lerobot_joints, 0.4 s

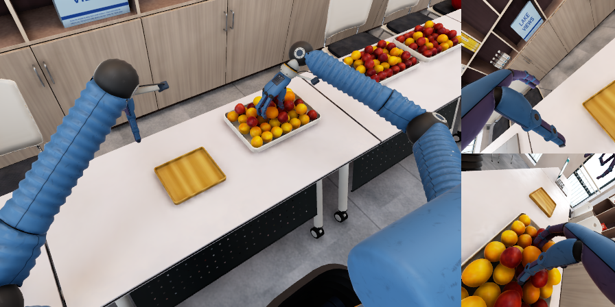R joints 75 54 -57 85 108 -85 -63, 784 -380 826, 0 0 -100, 0 100 0, 76, tips 15 -4 143, 24 87 142, 6 87 142, -9 31 69. L joints 92 39 -60 105 58 -97 55, 783 163 1039, 0 0 -100, -100 0 0, 116, tips 15 27 139, 24 -111 142, 6 -111 142, -9 -31 71. Torso joints 239. Camera 127 282 1659, 52 -37 -77, -55 -84 4
{"right_j1.pos": 74.5, "right_j2.pos": 53.7, "right_j3.pos": -56.9, "right_j4.pos": 84.9, "right_j5.pos": 107.5, "right_j6.pos": -84.8, "right_j7.pos": -62.5, "right_grip.pos": 66, "right_thumb_x.pos": 15.0, "right_thumb_y.pos": -4.3, "right_thumb_z.pos": 142.7, "right_index_x.pos": 23.7, "right_index_y.pos": 87.2, "right_index_z.pos": 142.3, "right_middle_x.pos": 6.2, "right_middle_y.pos": 86.7, "right_middle_z.pos": 141.8, "right_ring_x.pos": -8.6, "right_ring_y.pos": 31.4, "right_ring_z.pos": 69.5, "left_j1.pos": 91.6, "left_j2.pos": 39.2, "left_j3.pos": -59.6, "left_j4.pos": 105.1, "left_j5.pos": 58.2, "left_j6.pos": -97.4, "left_j7.pos": 54.8, "left_grip.pos": 100, "left_thumb_x.pos": 15.2, "left_thumb_y.pos": 27.1, "left_thumb_z.pos": 138.7, "left_index_x.pos": 24.0, "left_index_y.pos": -110.8, "left_index_z.pos": 142.2, "left_middle_x.pos": 6.0, "left_middle_y.pos": -110.9, "left_middle_z.pos": 142.1, "left_ring_x.pos": -9.1, "left_ring_y.pos": -31.4, "left_ring_z.pos": 70.8, "t1.pos": 238.7}

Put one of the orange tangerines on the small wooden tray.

{"right_j1.pos": 73.7, "right_j2.pos": 53.7, "right_j3.pos": -57.0, "right_j4.pos": 84.9, "right_j5.pos": 107.3, "right_j6.pos": -84.1, "right_j7.pos": -63.1, "right_grip.pos": 67, "right_thumb_x.pos": 15.0, "right_thumb_y.pos": -5.8, "right_thumb_z.pos": 141.2, "right_index_x.pos": 23.9, "right_index_y.pos": 88.8, "right_index_z.pos": 142.3, "right_middle_x.pos": 6.2, "right_middle_y.pos": 88.4, "right_middle_z.pos": 142.0, "right_ring_x.pos": -8.6, "right_ring_y.pos": 31.4, "right_ring_z.pos": 70.8, "left_j1.pos": 91.6, "left_j2.pos": 39.2, "left_j3.pos": -59.6, "left_j4.pos": 105.1, "left_j5.pos": 58.2, "left_j6.pos": -97.4, "left_j7.pos": 54.8, "left_grip.pos": 100, "left_thumb_x.pos": 15.2, "left_thumb_y.pos": 26.8, "left_thumb_z.pos": 138.8, "left_index_x.pos": 24.0, "left_index_y.pos": -110.9, "left_index_z.pos": 142.2, "left_middle_x.pos": 6.0, "left_middle_y.pos": -110.9, "left_middle_z.pos": 142.1, "left_ring_x.pos": -9.0, "left_ring_y.pos": -31.4, "left_ring_z.pos": 71.2, "t1.pos": 238.8}
